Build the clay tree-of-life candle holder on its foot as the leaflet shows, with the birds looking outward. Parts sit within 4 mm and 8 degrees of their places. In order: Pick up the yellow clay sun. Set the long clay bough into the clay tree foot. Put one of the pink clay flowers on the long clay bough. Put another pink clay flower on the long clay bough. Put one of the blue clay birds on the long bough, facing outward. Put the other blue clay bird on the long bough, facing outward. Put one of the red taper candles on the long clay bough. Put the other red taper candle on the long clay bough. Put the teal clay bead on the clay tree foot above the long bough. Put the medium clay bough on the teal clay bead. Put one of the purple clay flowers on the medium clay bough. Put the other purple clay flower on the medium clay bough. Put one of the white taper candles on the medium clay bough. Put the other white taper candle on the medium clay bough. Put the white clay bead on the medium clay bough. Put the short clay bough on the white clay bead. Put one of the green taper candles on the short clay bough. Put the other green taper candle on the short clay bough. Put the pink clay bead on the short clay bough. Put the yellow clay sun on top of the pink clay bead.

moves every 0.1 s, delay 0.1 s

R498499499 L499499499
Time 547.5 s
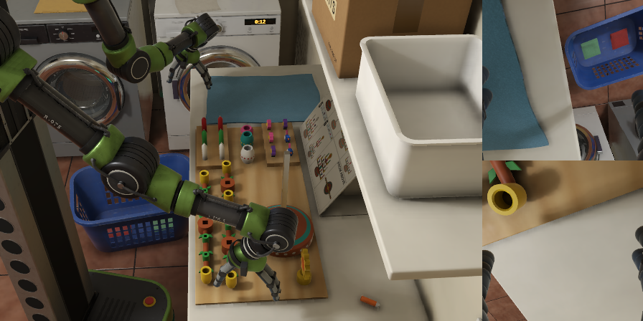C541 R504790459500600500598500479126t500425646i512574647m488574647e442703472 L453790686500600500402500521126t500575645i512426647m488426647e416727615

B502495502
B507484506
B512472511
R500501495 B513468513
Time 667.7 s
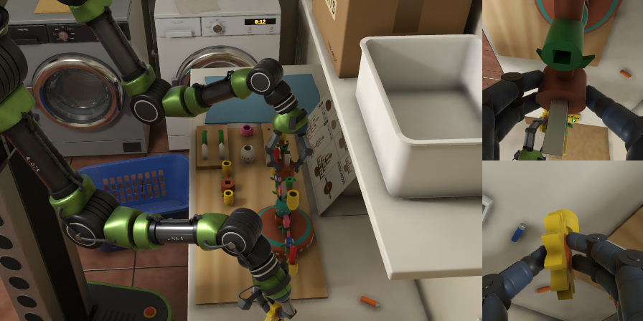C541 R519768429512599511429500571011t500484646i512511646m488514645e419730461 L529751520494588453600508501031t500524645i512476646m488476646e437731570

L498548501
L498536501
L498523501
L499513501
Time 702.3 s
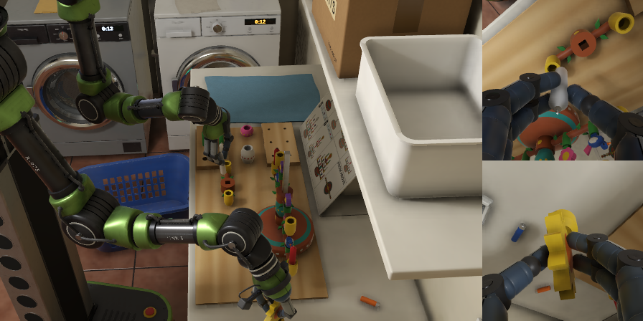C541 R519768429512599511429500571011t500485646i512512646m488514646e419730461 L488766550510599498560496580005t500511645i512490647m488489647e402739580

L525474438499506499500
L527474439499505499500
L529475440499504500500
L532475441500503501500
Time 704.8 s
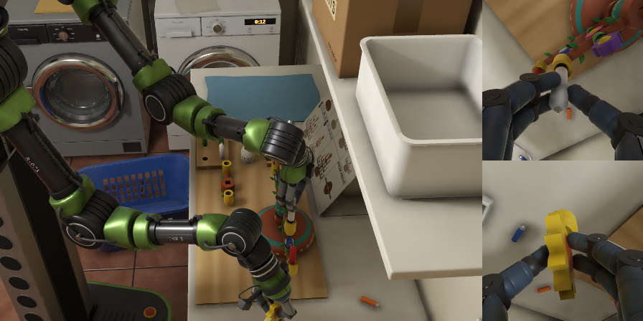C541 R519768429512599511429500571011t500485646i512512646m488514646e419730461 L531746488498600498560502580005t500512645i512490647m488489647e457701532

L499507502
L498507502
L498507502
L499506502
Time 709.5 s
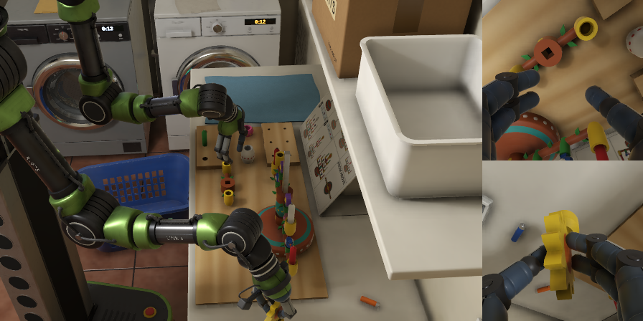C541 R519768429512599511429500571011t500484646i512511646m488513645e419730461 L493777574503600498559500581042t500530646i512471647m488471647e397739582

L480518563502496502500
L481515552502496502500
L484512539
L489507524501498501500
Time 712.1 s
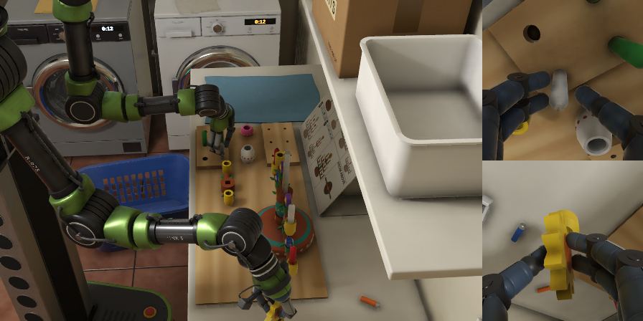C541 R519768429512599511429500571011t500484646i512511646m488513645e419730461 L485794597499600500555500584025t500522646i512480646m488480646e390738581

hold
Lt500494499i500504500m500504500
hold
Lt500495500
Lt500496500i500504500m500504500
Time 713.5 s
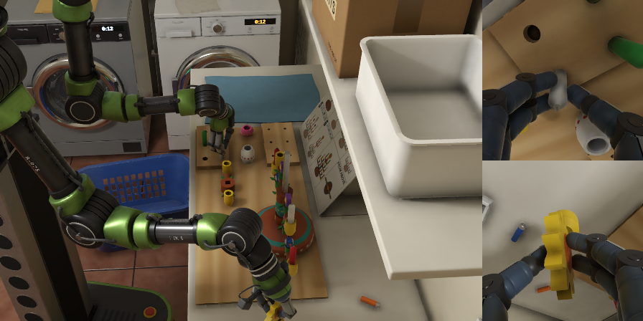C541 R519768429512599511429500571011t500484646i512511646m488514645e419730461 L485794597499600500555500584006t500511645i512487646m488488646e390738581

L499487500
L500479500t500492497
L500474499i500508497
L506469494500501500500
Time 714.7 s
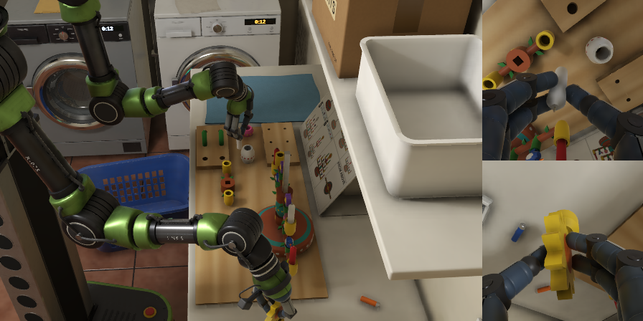C541 R519768429511599511429500571011t500484646i512511646m488514645e419730461 L502764580499600500563501578005t500510645i512487646m488488646e414738579

L537454458499506500500
L539459456499506501500
L541464454499506501500
L541471454499506500500
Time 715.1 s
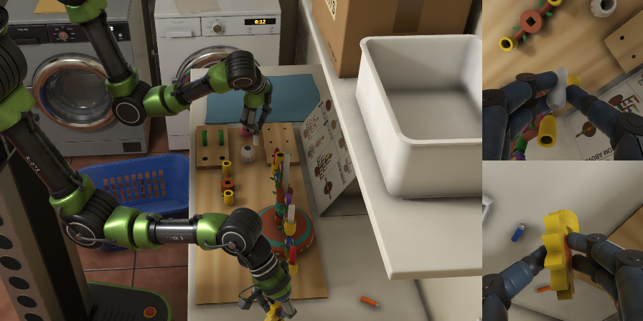C541 R519768429512599511429500571011t500484646i512511646m488514645e419730461 L515750566498600500568502574005t500510645i512487646m488488646e432733573

L537479458499506500500
L529489466
L519498478499503500500
L510503489
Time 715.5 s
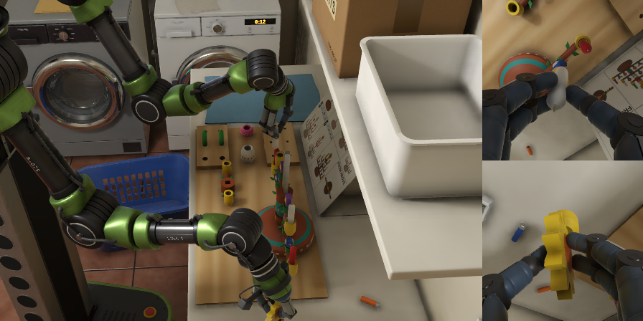C541 R519769429511599511429500571011t500484646i512511646m488514645e419730461 L527744553497600499572502569005t500510645i512487646m488488646e443727566

L503503496
hold
hold
hold
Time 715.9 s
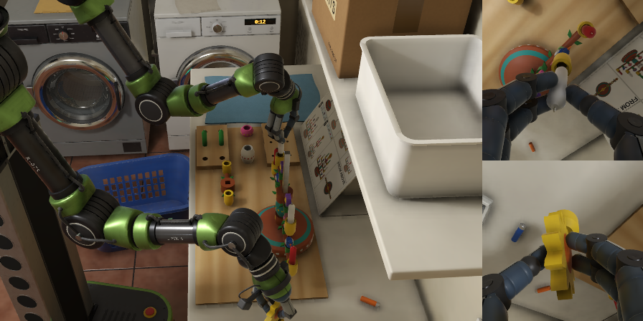C541 R519768429512599511429500571011t500484646i512511646m488514645e419730461 L528745551497600499573503569005t500510645i512487646m488488646e444727566

hold
L499499501500500501500
L500498502501500503500
L500499502502500504500
L500501502
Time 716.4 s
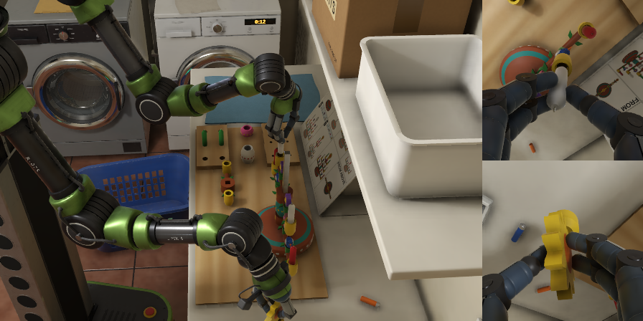C541 R519768429512599511429500571011t500484646i512511646m488514645e419730461 L528745551495600500573504569005t500510645i512487646m488488646e445726565

L499504501
L499505500
L499506500
L499507500
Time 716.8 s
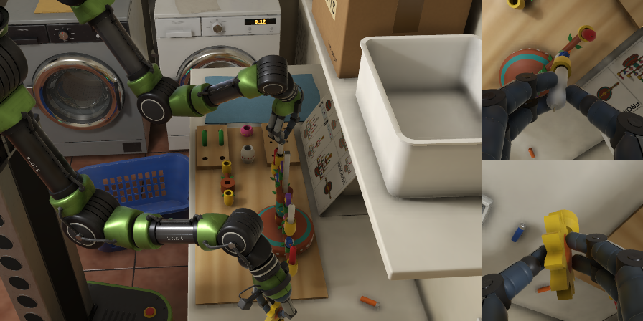C541 R519768429512599511429500571011t500484646i512511646m488514645e419730461 L529746551494600501572504569005t500510645i512487646m488488646e445726565

L498507501
L498507501
L498507501
L498507501
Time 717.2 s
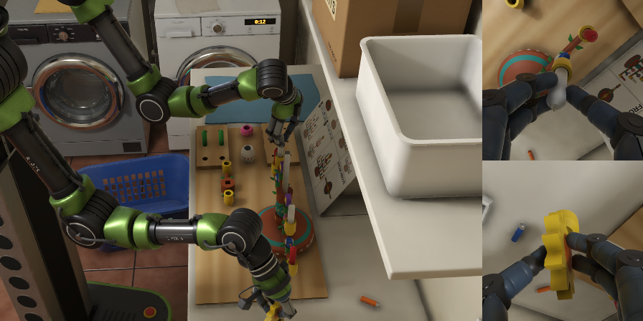C541 R519768429512599511429500571011t500484646i512511646m488514645e419730461 L528749551494600501573504569005t500510645i512487646m488488646e444726566

L498505500
L498503500t500493498i500509497
Rt500522490m500483493
hold
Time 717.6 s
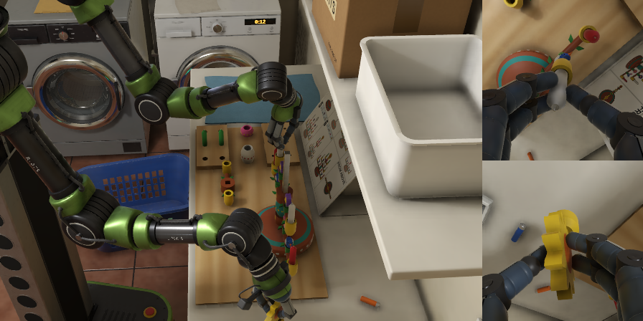C541 R519768429512599511429500571011t500484646i512511646m488514645e419730461 L528750551494600501573504569005t500510645i512488646m488488646e443727566

hold
L499499501t500494497i500506497m500504498
L499498501t500498499i500502499m500501499
L499499501t500501500i500499500m500499500
Lt500502500i500498500m500498500
Lt500503500i500497500m500497500
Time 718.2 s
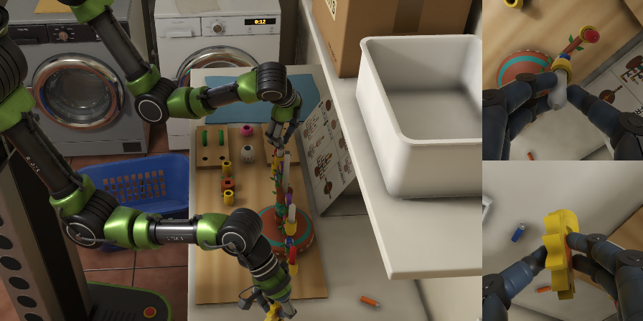C541 R519768429512599511429500571011t500484646i512511646m488514646e419730461 L528750551494600501573504569008t500512645i512486647m488487646e443727566

Lt500504500i500496500m500496500
Lt500513500i500488500m500487500
L499497501t500520500i500481500m500480500
L499491501t500526500i500476500m500475501
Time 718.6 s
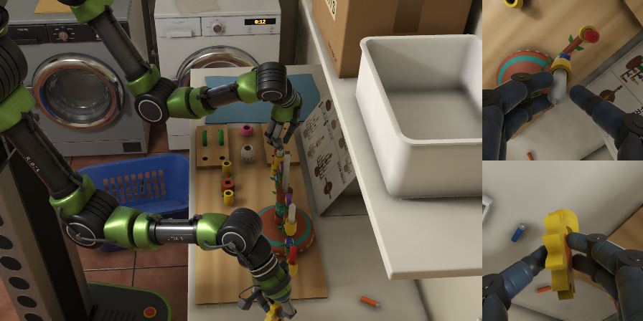C541 R519768429512599511429500571011t500484646i512511646m488514646e419730461 L528750551494600501573504569024t500520646i512479647m488479646e443727566

L499484501m500482500
L499480501i500490500m500490500
L498480502
L495488507499501499500
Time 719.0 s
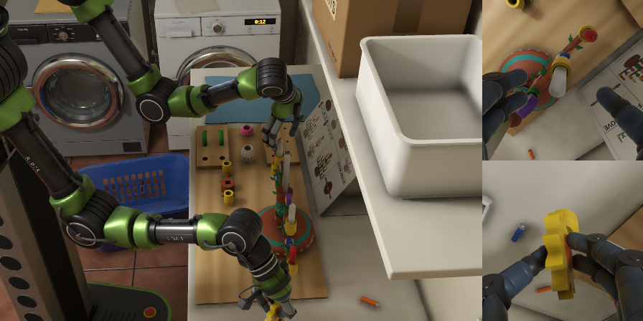C541 R519768429512599511429500571011t500484646i512511646m488514646e419730461 L528746551494600500573504569066t500542646i512459647m488459647e445726565

L492498514498501498500
L486513525495502496500
L481524536493503494500
L477534544492504493500
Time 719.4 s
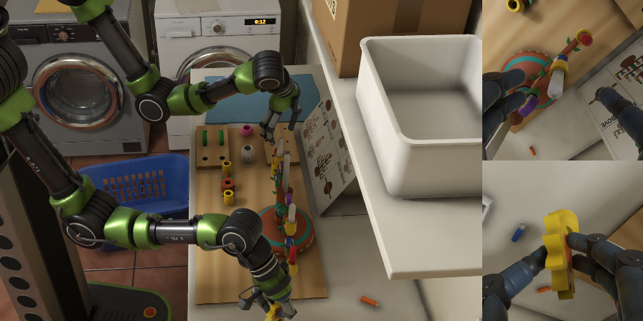C541 R519769429511599511429500571011t500484646i512511646m488514646e419730461 L526746556496600498574504568067t500543645i512458647m488458647e439730570

L474539549491504491500
L473542550490504491500
L473544550490504491500
L473545549491503491500
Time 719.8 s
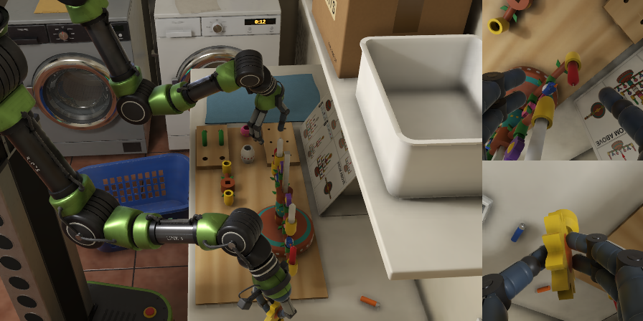C541 R519768429512599511429500571011t500484646i512511646m488514646e419730461 L518759571505599487577504564067t500543645i512458647m488458647e420737579

L474545549491503491500
L474545549491503490500
L474545549491503490500
L475544548492502491500
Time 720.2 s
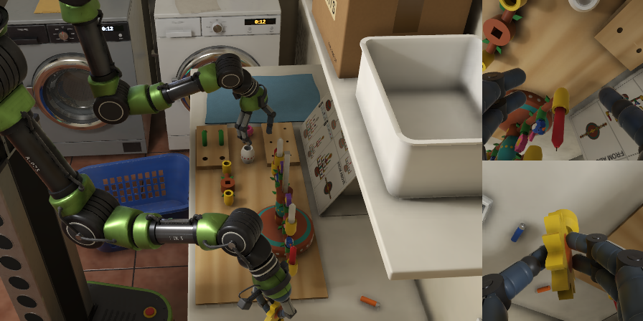C541 R519768429512599511429500571011t500484646i512511646m488514646e419730461 L511773586514596477580503560067t500543645i512458647m488458647e403739582

L477541545493502491500
L481534537494501493500
L485526528496500494500
L490515517
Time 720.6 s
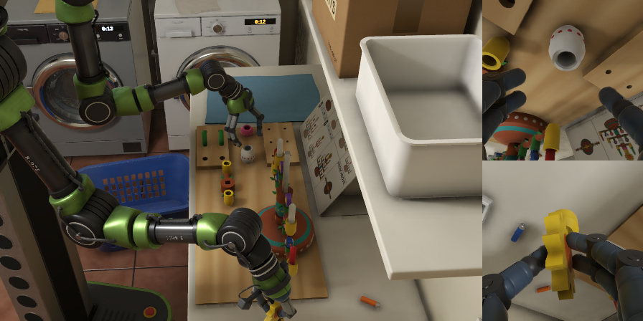C541 R519768429512599511429500571011t500484646i512511646m488514646e419730461 L504786600521592468582501558067t500543645i512458647m488458647e396739580

L494508508499500498500
hold
L499500501
hold
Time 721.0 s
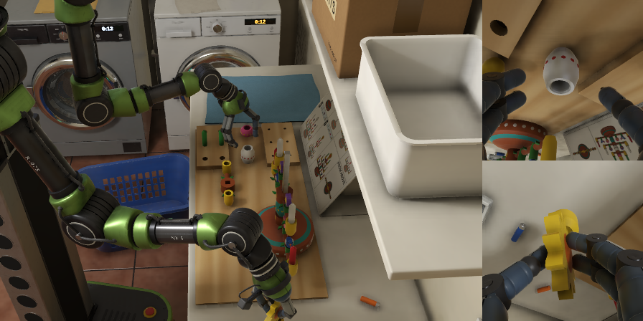C541 R519768429512599511429500571011t500484646i512511646m488514646e419730461 L503789603523591467582500558067t500543645i512458647m488458647e395739579

hold
L502508497t500495500i500505500m500505500
L504517493
L506524490t500495500i500505500m500505500
L506526490t500499500i500501500m500501500
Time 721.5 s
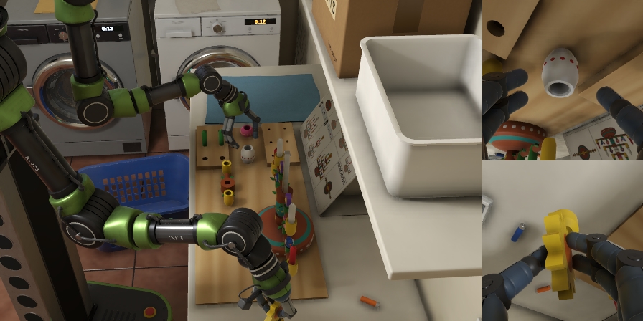C541 R519768429512599511429500571011t500484646i512511646m488514646e419730461 L504792602523591467582500558060t500539645i512462647m488462647e395739580

L504522492t500496500i500503500m500503500
L502516494t500497500i500503500m500503500
Lt500497500
L500503498t500499500
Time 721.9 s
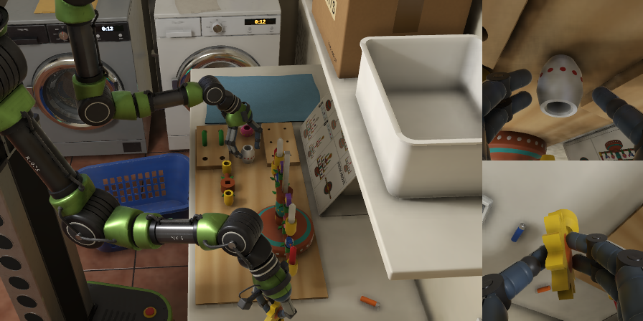C541 R519768429511599511429500571011t500484646i512511646m488514646e419730461 L505799599523591467582500558054t500536646i512465647m488465647e396739580

hold
hold
hold
Lt500495500i500505500m500505500
hold
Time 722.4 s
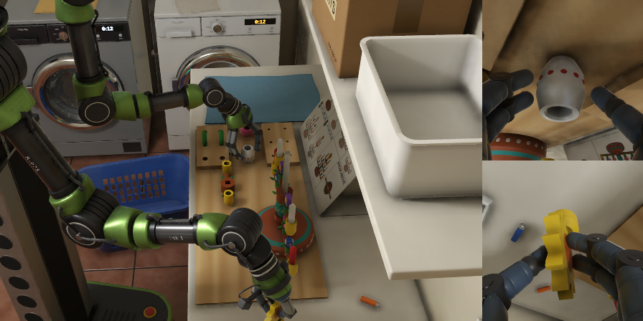C541 R519768429512599511429500571011t500484646i512511646m488514646e419730461 L505800599524591467582500558051t500534646i512466647m488466647e396739580

Lt500495500i500506500m500505500
Lt500495500i500506500m500505500
Lt500495500i500506500m500505500
Lt500495500i500501500m500505500
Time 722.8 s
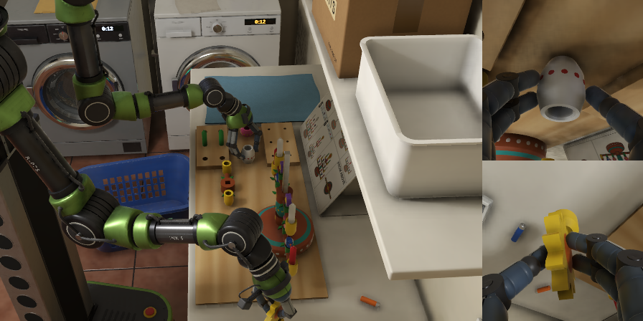C541 R519768429512599511429500571011t500484646i512511646m488514646e419730461 L505800599524591467582500558038t500528646i512473647m488473647e396739580

Lt500499500i500502500m500501500
Lt500493498i500506498m500505499
Lt500488496i500511497m500509498
hold
L499495501i500511497m500510497
L499488500500501500500t500489497
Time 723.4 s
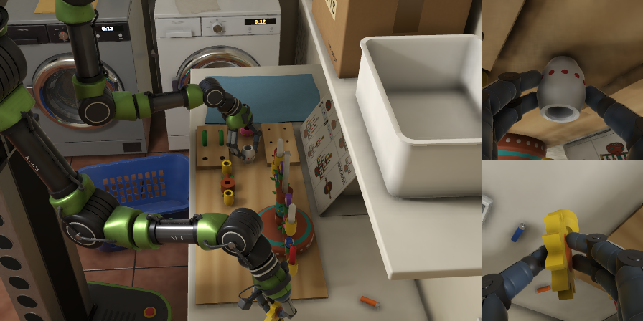C541 R519768429511599511429500571011t500484646i512511646m488514646e419730461 L505800599523591467582500558036t500526645i512473647m488473647e396739580

L500476495
L501464487500503500500m500509498
L502454476500505500500
L503446466500506500500t500487496i500512497m500510497
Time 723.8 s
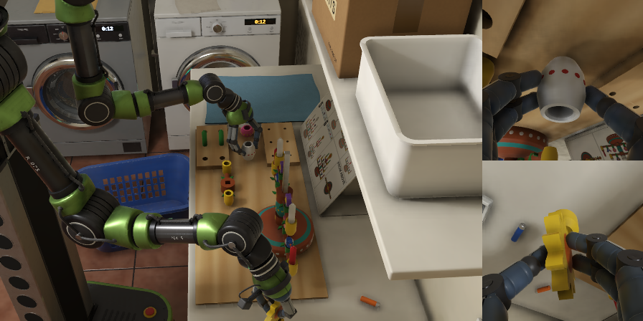C541 R519768429512599511429500571011t500484646i512511646m488514646e419730461 L506792597523591467583500556035t500526645i512473647m488474646e396739580

L505443459500507501500t500486496i500513497m500512497
L506441456500507501500t500484495i500514496m500513496
L508441454499507500500
L509442453499507500500
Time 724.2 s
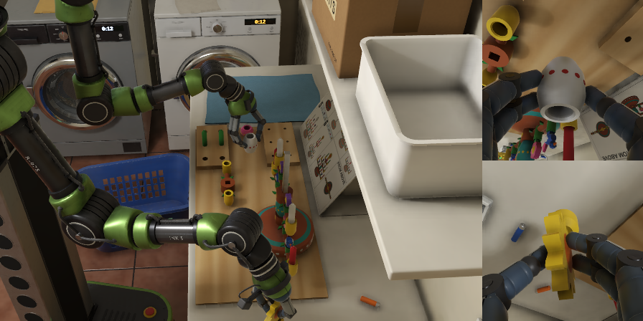C541 R519768429512599511429500571011t500484646i512511646m488514646e419730461 L508774584520592466587500550035t500526645i512474647m488474646e398739581

Ri500486494 L510443451499508500500
L510443450499508500500
L512444450500508500500
L513445449499507500500
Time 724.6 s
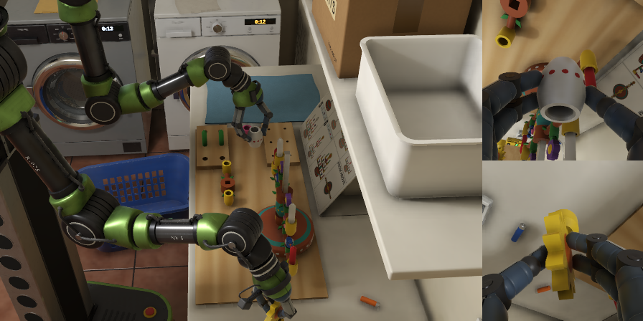C541 R519768429512599511429500571011t500485646i512511646m488514646e419730461 L511756568517592464590500543035t500526645i512474647m488474646e407738581

L515447449500507500500
L516448447499507500500
L518450446499508500500
L519452445499508500500
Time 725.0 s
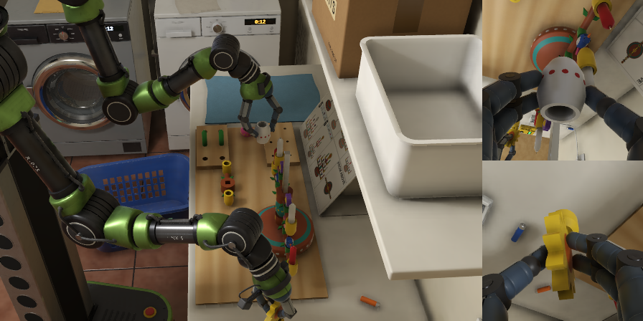C541 R519768429511599511429500571011t500485646i512511646m488514646e419730461 L516739551514592463593500536035t500526645i512474647m488474646e423736577

L520455445500507500500
L522457444500507500500
L522464445499506500500
L521472450499506500500
